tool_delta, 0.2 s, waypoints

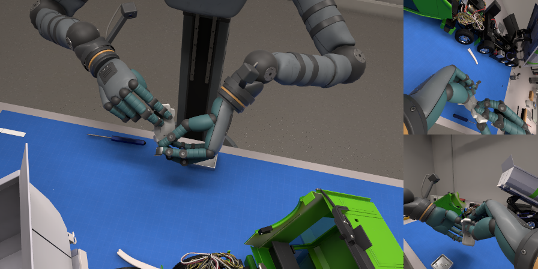R -21 587 543, 74 58 -34, 4 -54 -84, 0, tips 16 39 123, 24 53 126, 6 54 125, -10 43 56, -22 41 51. L -12 624 505, -95 29 -8, -25 -61 75, 0, tips 16 -44 123, 22 -54 126, 3 -53 125, -13 -52 123, -27 -47 108. Camera 747, 7 76 65, 100 -9 0

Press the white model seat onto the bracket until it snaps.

R500500501500500500500t509545470i491472485m499476484r500500500l501499501 L499498499500500500500t503465479i497524488m502509496r500503499l500500500
